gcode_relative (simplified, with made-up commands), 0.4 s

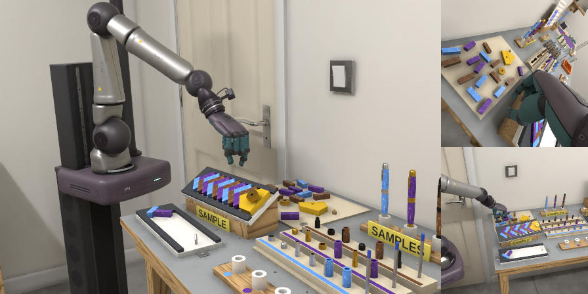R 466 106 978, 0 0 -100, 100 -2 0, 10, tips 15 29 125, 15 65 125, 7 43 74, -10 40 66, -21 39 59. Base. Camera 1246 -856 1295, -64 74 -22, 76 65 -4

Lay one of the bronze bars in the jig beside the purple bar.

G91 G1 X10.5 Y29.3 Z-16.3 A0.4 B0.0 C16.9 S10.0
